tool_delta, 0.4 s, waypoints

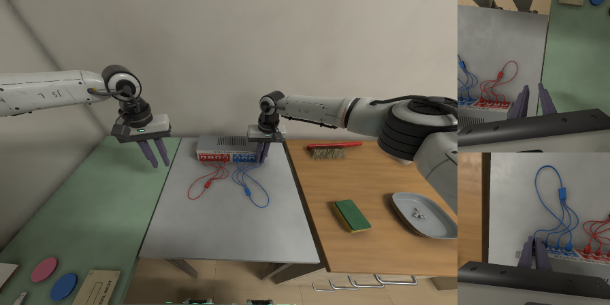R 133 487 431, 0 100 0, -100 0 3, 9. L -227 389 332, 0 100 0, -98 0 -22, 25. Base. Head 1 46. Camera 528, 0 72 70, 100 0 0

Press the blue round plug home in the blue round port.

R498500500500499500492 L500500500
